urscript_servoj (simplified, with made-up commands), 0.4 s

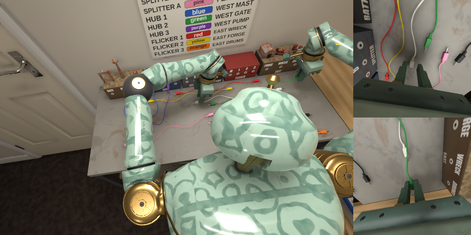R joints 136 64 -110 94 -128 120 -103, 562 -438 76, 0 -17 -99, 100 -1 0, 11. L joints 129 4 -108 80 -105 106 -52, 561 12 41, 0 18 -98, -100 1 0, 26. Torso joints 127. Base. Camera 85 122 692, 51 2 -86, -13 -99 -9
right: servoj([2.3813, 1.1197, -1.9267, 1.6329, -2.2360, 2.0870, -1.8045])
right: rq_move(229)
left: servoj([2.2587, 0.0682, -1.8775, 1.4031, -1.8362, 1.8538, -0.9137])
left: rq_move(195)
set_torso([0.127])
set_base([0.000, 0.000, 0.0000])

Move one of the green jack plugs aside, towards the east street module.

right: servoj([2.2913, 1.0288, -1.9053, 1.4916, -2.2060, 2.0113, -1.7908])
right: rq_move(255)
